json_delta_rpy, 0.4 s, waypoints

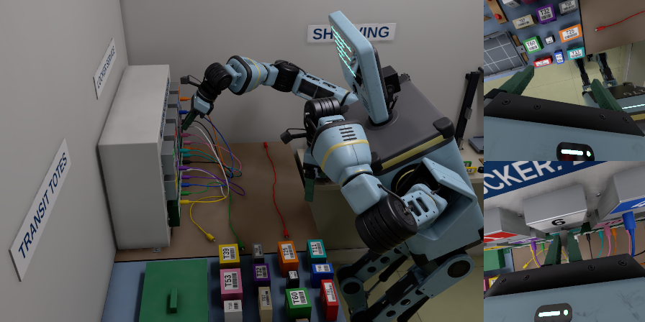R 708 -246 283, 57 0 -82, -1 -100 -1, 13. L 356 214 334, 0 0 -100, -48 -88 0, 110. Base. Camera 626 1227 1056, -6 -84 -53, -100 8 -1

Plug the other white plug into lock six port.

{"right": {"position": {"x": 15.6, "y": -0.2, "z": -0.1}, "rotation": {"roll": 0.4, "pitch": -1.3, "yaw": 0.0}, "grip": 0.00}, "left": {"position": {"x": 0.1, "y": -0.1, "z": -0.1}, "rotation": {"roll": 0.0, "pitch": 0.0, "yaw": 0.1}}, "base": {"forward": -0.2, "left": 0.0, "turn_left": 0.0}}
